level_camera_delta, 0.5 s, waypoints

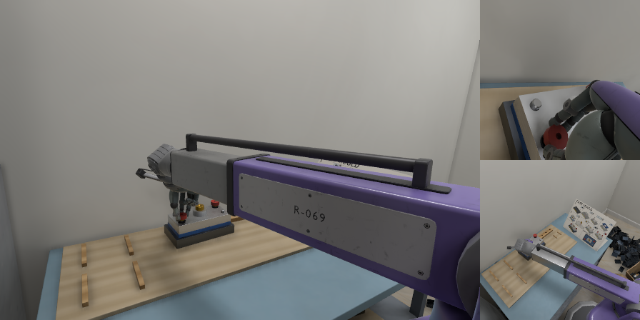R -171 364 782, -1 100 0, 32 1 95, 22, tips 15 28 122, 25 63 123, 6 66 123, -8 29 66, -17 30 57. Base. Camera 473, 1 23 97, 100 -4 0

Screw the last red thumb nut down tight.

R501500499500626499485t502518493i497488497m500486494r500500498l500500501 B500500500
